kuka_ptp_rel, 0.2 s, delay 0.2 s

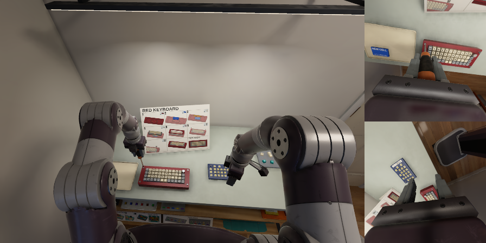R joints -1 -2 50 103 0 30 -70, 357 -182 1111, -1 0 -100, -94 33 1, 50. L joints 9 37 31 78 0 34 168, 491 260 1039, 0 0 -100, -4 -100 0, 30. Torso joints 891. Base. Head 4 45. Camera 24 5 1769, 70 4 -71, 6 -100 0

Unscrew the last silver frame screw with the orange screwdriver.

R: PTP_REL {A1 -0.02, A2 0.06, A3 -0.01, A4 -0.07, A5 -0.01, A6 0.03, A7 0.03}
L: PTP_REL {A1 0.03, A2 -1.13, A3 -0.46, A4 0.45, A5 0.00, A6 1.15, A7 -0.03}
L: GRIP(0.0)
